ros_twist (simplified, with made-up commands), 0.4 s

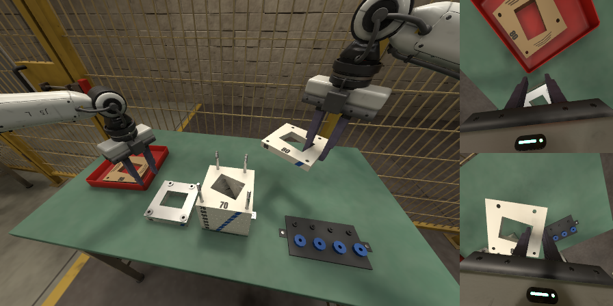R 458 -211 219, 0 0 -100, -70 -72 0, 31. L 494 291 72, 0 0 -100, 86 -51 0, 46. Base. Head 1 41. Camera 155 2 473, 76 1 -65, 2 -100 0

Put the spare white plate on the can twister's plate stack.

right_twist: {linear: {x: -0.084, y: 0.239, z: 0.029}, angular: {x: -0.01, y: 0.00, z: 0.90}}
right_gripper: {position: 0.015}
left_twist: {linear: {x: -0.090, y: -0.082, z: -0.009}, angular: {x: 0.00, y: -0.01, z: -1.98}}
left_gripper: {position: 0.046}
cmd_vel: {linear: {x: 0.000, y: 0.000}, angular: {z: 0.000}}
head: {pan: 0.00, tilt: 0.00}
